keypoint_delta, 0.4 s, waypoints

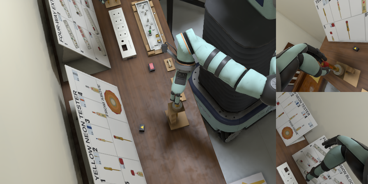R -157 1213 946, 0 100 0, -83 0 -56, 81, tips 13 -10 103, 18 89 104, 3 90 105. L 37 1382 650, 0 100 0, 25 0 97, 17, tips 13 -24 104, 20 -54 105, 6 -54 105. Base. Camera 2380, -6 90 43, 100 7 0

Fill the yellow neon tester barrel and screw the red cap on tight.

R500500500 L500500500501501483501501519t501489497i499506499m500506498 B500500500
